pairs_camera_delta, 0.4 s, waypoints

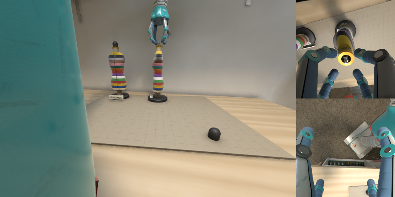R 318 -126 -192, -12 99 -2, -63 -6 77, 126, tips 0 -73 123, 72 0 123, 0 72 123, -72 0 123. L 53 -276 477, 0 95 31, 90 -13 41, 43, tips 0 28 123, 28 0 123, 0 -28 123, -28 0 123. Base. Head 56 18. Camera 189, 0 -95 -31

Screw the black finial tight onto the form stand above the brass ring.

R: position x=+0 y=+0 z=+0 ring ring_x=+0 ring_y=+0 ring_z=+0 | L: position x=+15 y=-20 z=-35 rotation rx=+0.0 ry=-16.1 rz=-5.3 grip=+1 thumb thumb_x=+0 thumb_y=-1 thumb_z=+0 index index_x=+0 index_y=+0 index_z=+0 middle middle_x=+0 middle_y=+0 middle_z=+0 ring ring_x=+0 ring_y=+0 ring_z=+0 | base forward=+0 left=+0 turn_left=+0.0 | head pan=-0.2 tilt=+0.1
